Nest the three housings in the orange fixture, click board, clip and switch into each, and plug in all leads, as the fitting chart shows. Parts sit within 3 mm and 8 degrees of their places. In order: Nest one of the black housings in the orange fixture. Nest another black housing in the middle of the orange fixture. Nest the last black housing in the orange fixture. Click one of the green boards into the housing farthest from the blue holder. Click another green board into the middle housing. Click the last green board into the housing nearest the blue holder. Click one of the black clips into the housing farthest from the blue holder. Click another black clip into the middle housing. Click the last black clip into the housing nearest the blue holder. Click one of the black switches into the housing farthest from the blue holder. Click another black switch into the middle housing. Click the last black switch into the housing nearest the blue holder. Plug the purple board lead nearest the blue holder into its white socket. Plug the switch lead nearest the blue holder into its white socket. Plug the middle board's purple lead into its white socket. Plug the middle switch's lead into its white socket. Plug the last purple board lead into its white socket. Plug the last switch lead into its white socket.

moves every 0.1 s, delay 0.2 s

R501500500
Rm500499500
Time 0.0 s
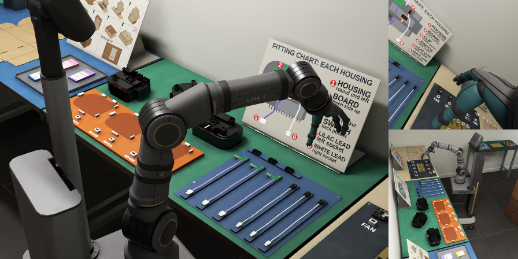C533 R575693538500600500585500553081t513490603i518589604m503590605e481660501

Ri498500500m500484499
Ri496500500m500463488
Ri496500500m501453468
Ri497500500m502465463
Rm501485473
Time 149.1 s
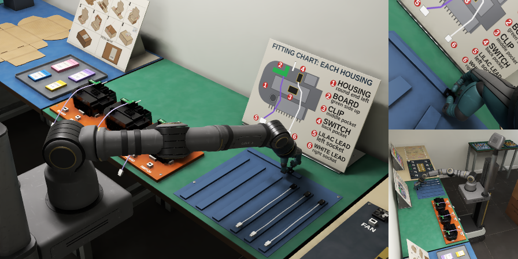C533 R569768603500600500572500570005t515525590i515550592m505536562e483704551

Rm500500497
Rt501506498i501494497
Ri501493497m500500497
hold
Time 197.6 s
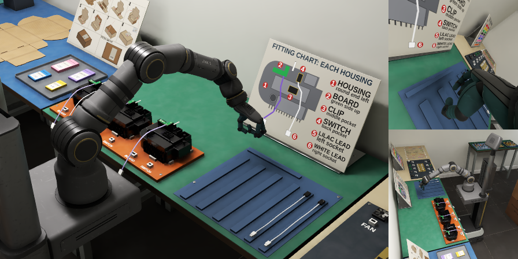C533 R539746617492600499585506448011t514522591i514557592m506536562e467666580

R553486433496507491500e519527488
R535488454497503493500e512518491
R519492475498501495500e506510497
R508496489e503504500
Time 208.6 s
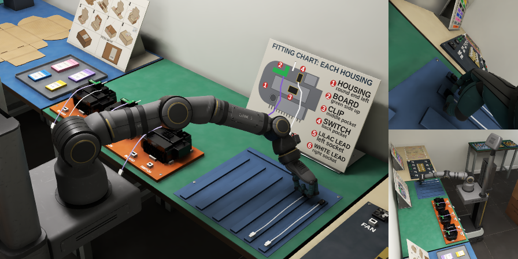C533 R576768572505600495564493423003t515527590i516548592m505537560e482698576

Rt500507498i501493497m500500497
Rt500508497i501492496
hold
R499498500m500500498
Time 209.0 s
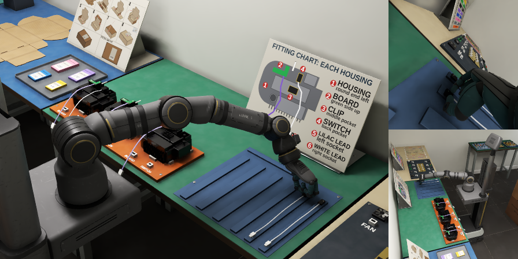C533 R576768572505600495564493423003t515527590i516548592m505537557e482698576

R499492500
R498481499500499500500
R496468496500498500500t501508496m500501498
R491456491500496500500
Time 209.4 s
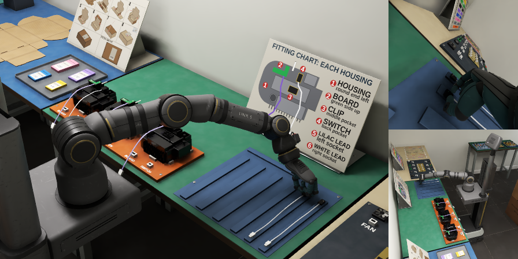C533 R576767572505600495564493424003t514527591i515548592m505537554e482697576

R485448486500494500500
R478446479500495500500
R471448474
R467452469
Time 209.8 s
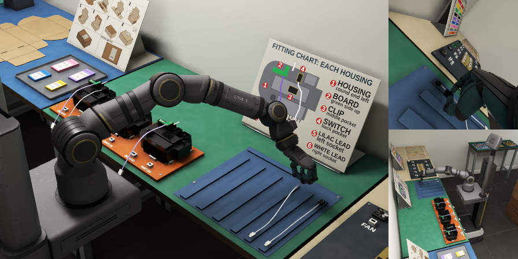C533 R572751569505600496568493427003t514527591i515548592m505538553e478682577

R465454467
R463456467
R462456469499500501500
R459456470
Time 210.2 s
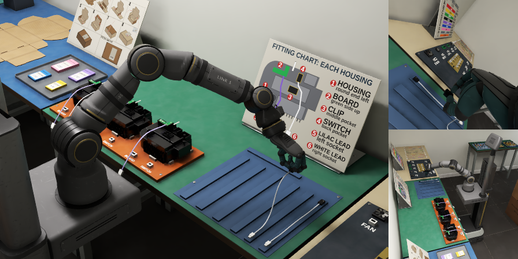C533 R560734558506600496569493428003t514527591i515548592m505538552e467661575

R456458473
R451463475
R446469479
R442477485
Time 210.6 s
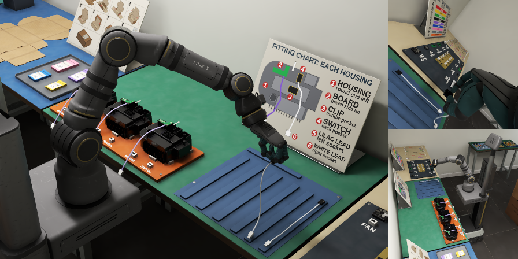C533 R545719548506600495570493429003t514527591i515548592m505538552e451647568

R441483494
R443488506
R449491518e463499456
R453495530
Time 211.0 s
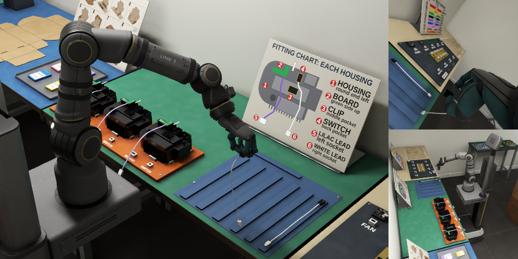C533 R524711544506600496570493429003t514527591i515548592m505538552e432638551

R456497538
R456499544
R456499546
R456500547
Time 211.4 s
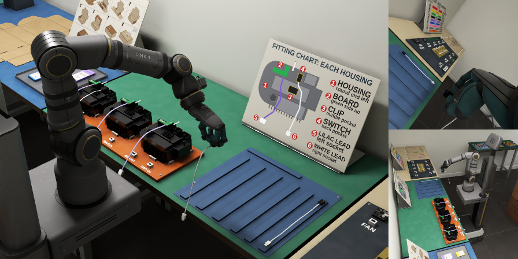C533 R509709552506600495570493429003t514527591i515547592m505538552e421638537

R455499548
R455500548
R455499548
R455500548
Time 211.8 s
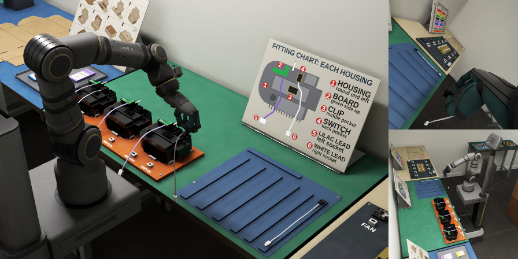C533 R491709571506600495570492429003t514527591i515547592m505538552e418638535

R455500549
R455500549
R455500549
R454499549
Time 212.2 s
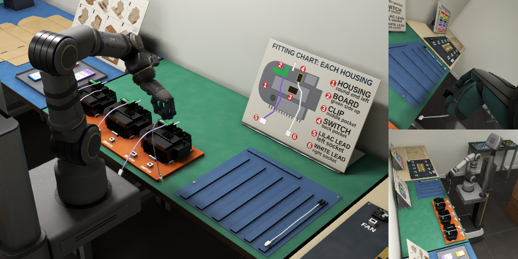C533 R474710588506600495570492429003t514527591i515547592m505538552e420638540

R454500549
R454500549
R454500549
R455500548
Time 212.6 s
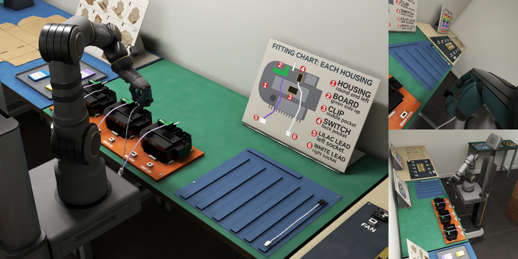C533 R458710605506600495569492429003t514527591i515547592m505538552e422637550

R456500546501501500500
R458501543
R461501540
R466510536501500501500
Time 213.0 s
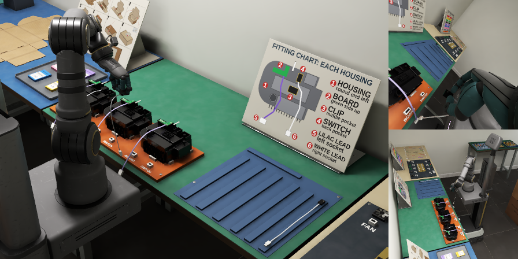C533 R441710621506600495569492428003t514527591i515547592m505538552e424639565

R471525531e492517536
R477543526
R483556521
R494558522
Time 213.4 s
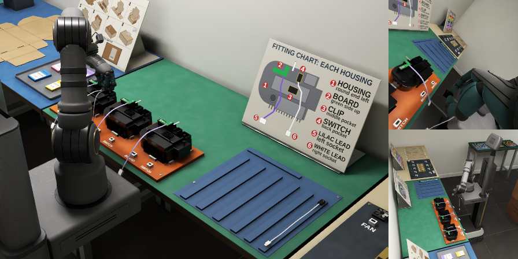C533 R429715634506600495569493428003t514527591i515547592m505538552e422644579

R508554528
R522543537
R533531543
R540520547
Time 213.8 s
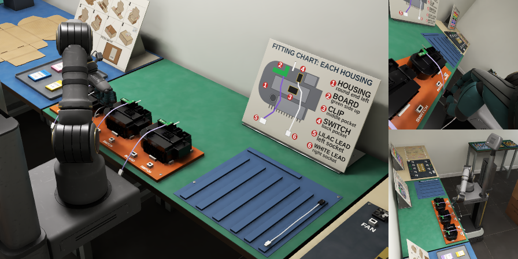C533 R428735643506600495569492428003t514527591i515547592m505538552e420653592

R542515549
R541513547
R535513541
R525512529
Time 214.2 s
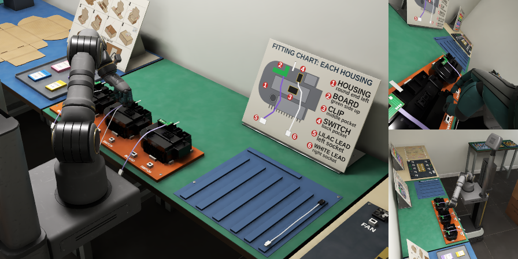C533 R441743660505600495569493428003t514527591i515547592m505538552e423668605

R511513516501499500500
R501510505
R498506501
hold
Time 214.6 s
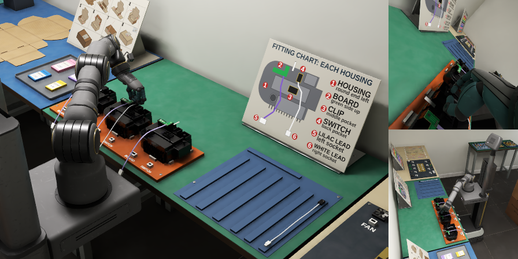C533 R448748670505600495569493428003t514527591i515547592m505538552e425685612

hold
R501499499
hold
hold
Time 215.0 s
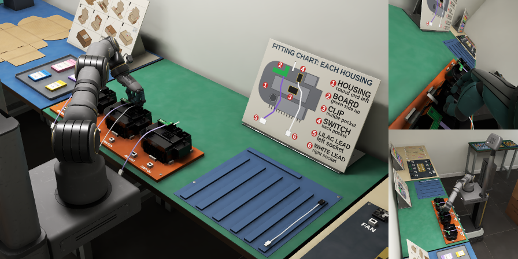C533 R448749670505600496570493428003t514527591i515547592m505538552e425686612

hold
hold
hold
R501499499
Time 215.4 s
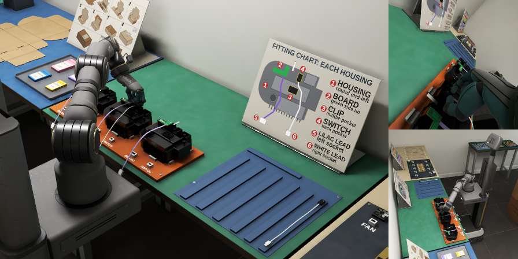C533 R448749670505600496570493428003t514527591i515547592m505538552e425686612

hold
hold
hold
R501502500504500498500
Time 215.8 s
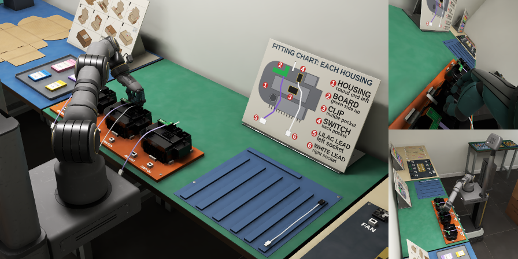C533 R448749670505600496570493428003t514527591i515547592m505538552e425686612

R500503500507500496500
R500504500507500496500
R500504500
R501504500
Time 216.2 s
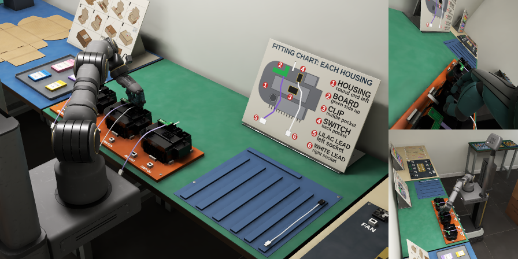C533 R448750670508600501569495428003t514527591i515547592m505538552e425683611

R501503500
R501503500
hold
R501503499
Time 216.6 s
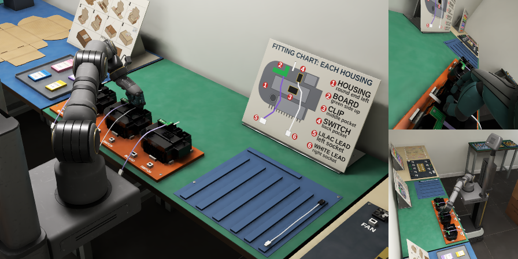C533 R448751670509600503569496428003t514527591i515548592m505538552e424682611

R501503499t501507498i502491495
hold
hold
hold
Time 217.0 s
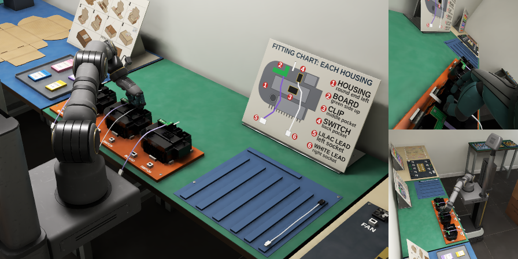C533 R448751670509600503569496428003t514527590i516548593m505538552e424682611

R500502500
hold
Rt500506498i500494496
Rt500502499i500498499
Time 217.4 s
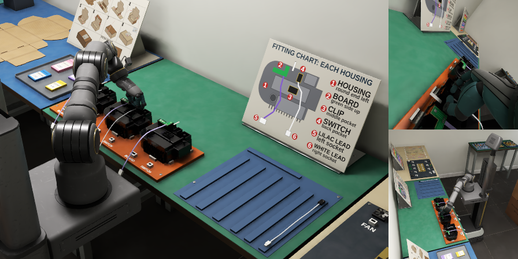C533 R448752670509600503569495428003t515527591i516548593m505538552e424683611

Rt500499500i501500500
Rt500498500i500501500
Rt500497500i500502500
Rt500496500i500503500
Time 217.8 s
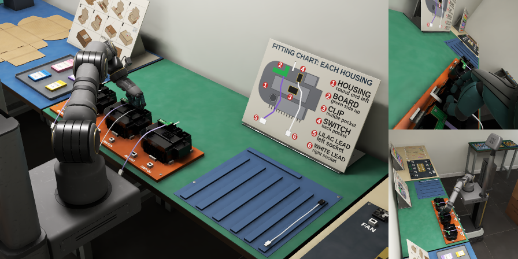C533 R448752670509600503569496428003t515527591i516548593m505538552e424683611

Rt500495501i500503500
Rt500494501
R500500500t500494501
R500497500t500494501
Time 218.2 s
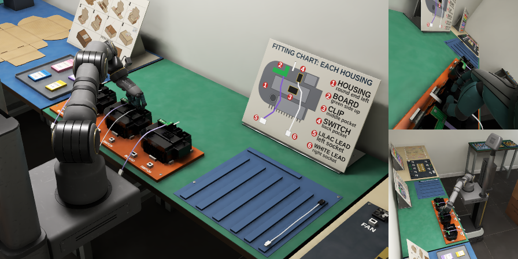C533 R448752670509600503569496428006t515526590i516551593m505538552e424682611

R501494500500499500500t500495501
R501494500499494500500
R501495499499489500500t500502500i500502499m500499503
R501498499498484501500t500505500i499501499m500499506
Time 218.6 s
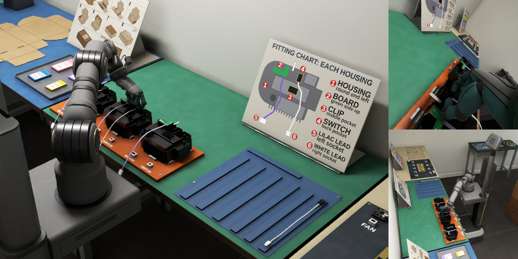C533 R448751670509600503570496429012t515520591i516552593m505538552e424682611

R501498499498482501500t500506499m500498506
R501499500498480501500m500500506
R501499499498480501500t500502500i500497500m500500505
R501499499498479501500t500503500i501495500e503482491
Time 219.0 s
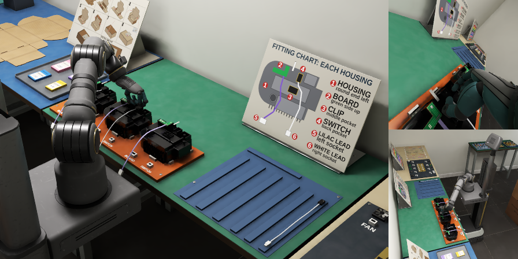C533 R448750670507600502582495444007t515525591i515553592m505536558e424677609

R501499499498479501500t500503500i501495500
R501499500498479500500t500503500i501495500
R501499500498480501500t500503500i500495500
R501499500498480501500t500503500i500495500
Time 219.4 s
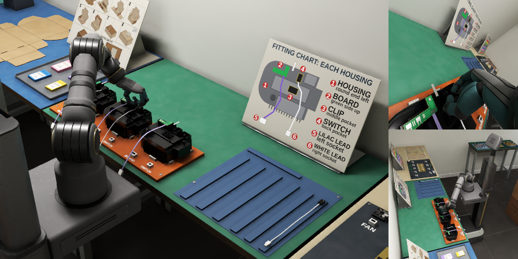C533 R448750670506600501594495467002t515528590i516548592m505536562e424670606

R502499500498481501500t500504500i500496499
R501500499499484500500t500504500
R501500499499489500500t500504500
R501499499500494500500t500505500
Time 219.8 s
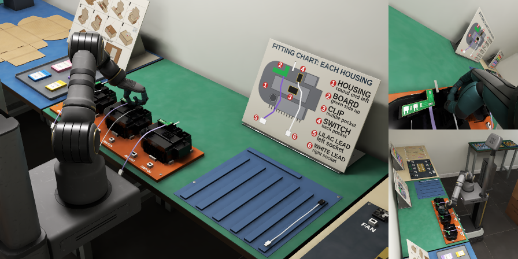C533 R448750670505600500599495491000t515532591i516543592m505536562e425665602

R501499500t500501499i500498499
Rt500502498i500497498m500500498
Ri501496498m500500497
hold
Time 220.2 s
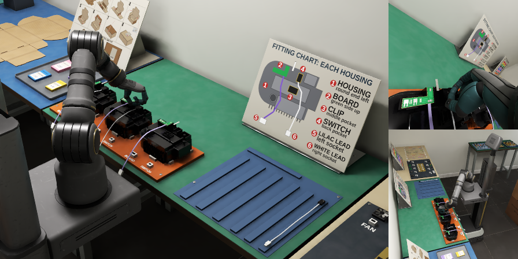C533 R448750670505600500600495499000t514533591i516543592m505536562e425663601

Rm500500497
hold
R501500499i500498499
R501503499500500501500m500500499
R502505498
R502508498
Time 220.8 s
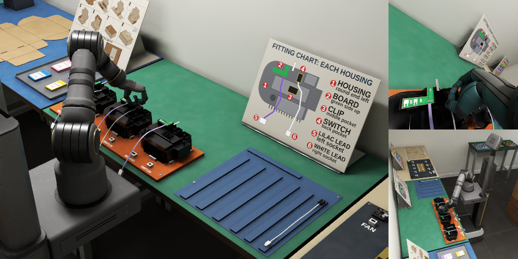C533 R448750670505600500600495499000t514533590i516542591m505537558e425663601

R502509498
R501510499t500502499
R501509499t501503499
R501509500t501506498i501495497m500500499
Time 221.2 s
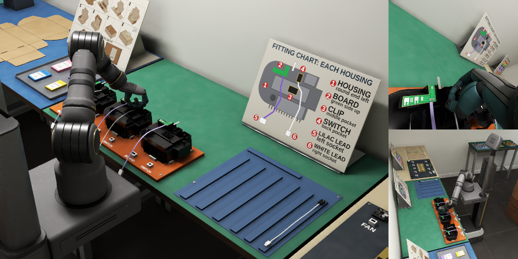C533 R448752670504600500600496499000t514533590i516542591m505537557e425664601

Rt501506498i501494497m500500498
R501508499m500500497
hold
Rm500500498
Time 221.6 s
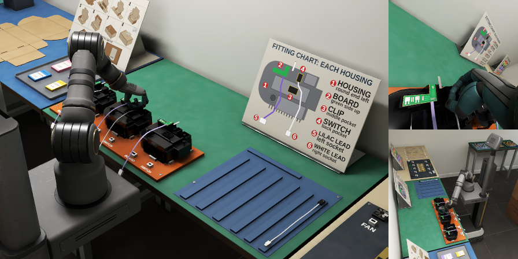C533 R448753670504600501600496499000t514534589i517542590m506537556e425664602

Rm500501498
hold
hold
hold
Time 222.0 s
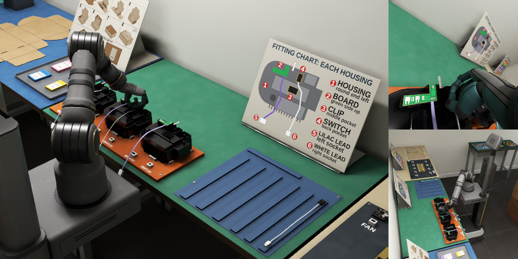C533 R448753670504600501600496499000t514534589i518542590m506537554e425664602

R501499500t501505499
R501489500t501503500i500498500m500499503
R501472500t500494501i498507501m500499507
R501456499t500488501i498515501m500500507
R501456498i498514501m500500505
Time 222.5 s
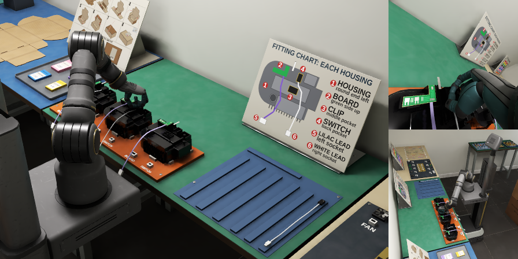C533 R448751670504600500600496499000t514533590i518542591m506537554e425664601

R501467499i498509500m500500504
R501482500
R501492500i499501500
hold
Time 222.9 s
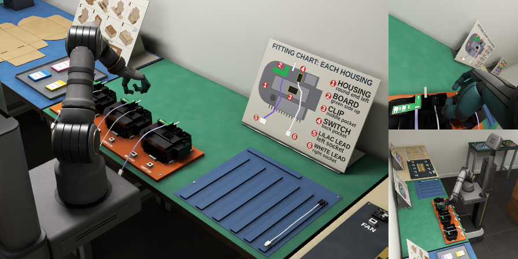C533 R448737670504600500600496499011t514522591i515556591m506537562e425658597

hold
hold
B499496500
B497485500
B494469500
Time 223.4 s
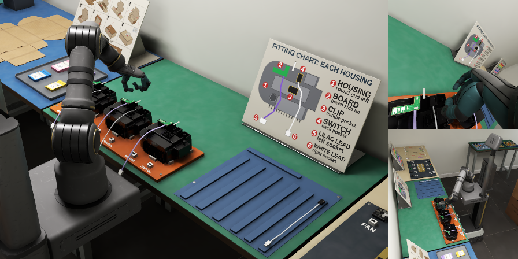C533 R448736670504600500600496499012t514522591i514557592m506537563e425657596

B491455500
B489446500
B489445500
B490450500
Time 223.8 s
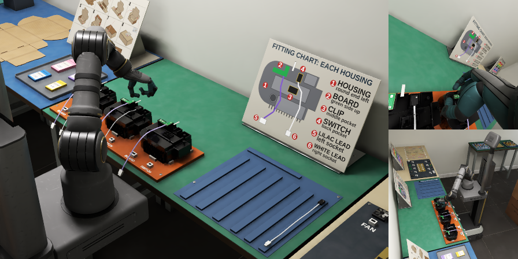C533 R456736658504600500600496499012t514522591i514557592m506537563e431657586

B493460499
B495475499
hold
hold
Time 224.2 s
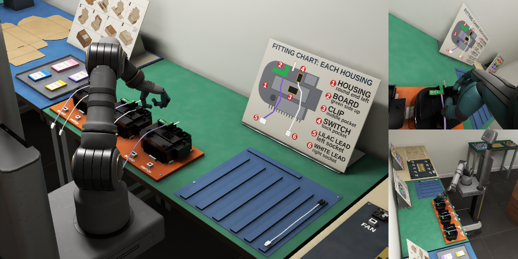C533 R466736643504600500600496499012t514522591i514557592m506537563e442657569

hold
hold
hold
hold
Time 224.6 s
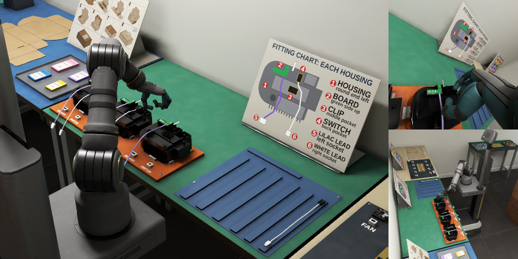C533 R467736641504600500600496499012t514522591i514557592m506537563e443657567

hold
R504500499500501500500
R520503497499505501500
R552509491498512503500e515508506
R592515480497520505500e527514509
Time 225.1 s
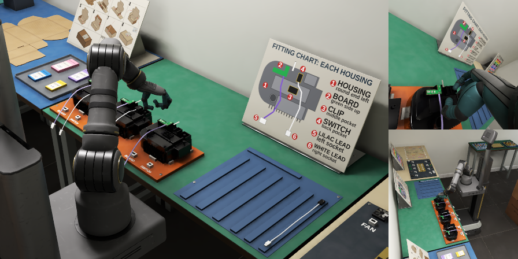C533 R467736641504600500600496499012t514522591i514557592m506537563e444657567

R630520463496528506500e539522510
R656519442498533505500e551528508
R669515418500534503500e560532502
R668507397502532499500e563534493
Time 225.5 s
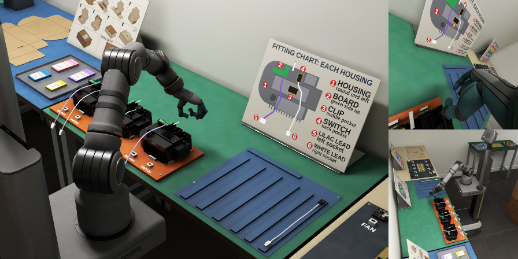C533 R501742632498600495596501472012t514522591i514557592m506537563e452662570

R654499382501528495500e562534485
R631492380500522493500e556533478
R603489389499515492500e547527475
R574489410498509492500e535522478
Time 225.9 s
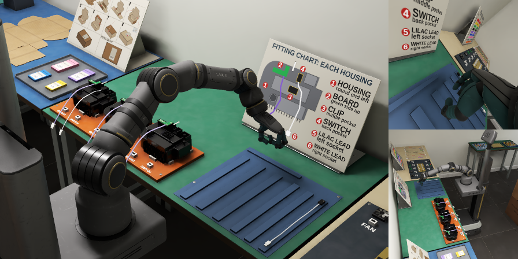C533 R559745596497600497578501438012t514522591i514557592m506537563e474674569

R546491438498505494500e522514484
R523494467
R509497487499501498500
hold
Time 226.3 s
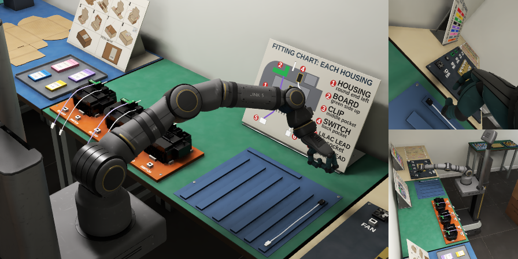C533 R584741566503600496570494429012t514522591i514557592m506537563e488683560

hold
hold
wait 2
R499500501
hold
